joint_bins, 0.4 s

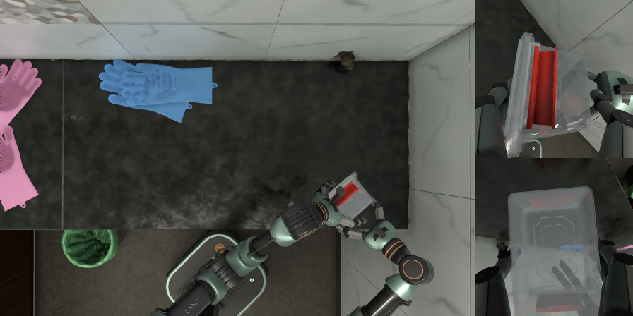R joints 53 -11 50 40 -90 -162, 668 45 171, 6 74 -67, -100 8 1, 109, tips 0 -62 147, 12 62 147, -12 65 148. L joints 35 -9 97 16 -96 103, 660 87 225, 54 -43 -73, -8 -88 46, 115, tips 0 66 145, 12 -63 147, -12 -67 146. Torso joints 759. Camera 524 397 1198, 1 -1 -100, 71 -71 1

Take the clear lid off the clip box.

128 128 128 128 128 128 189 128 128 128 128 127 128 128 129 128 128 129 131 129 125 129 236 128 130 129 128 126 128 128 130 129 128
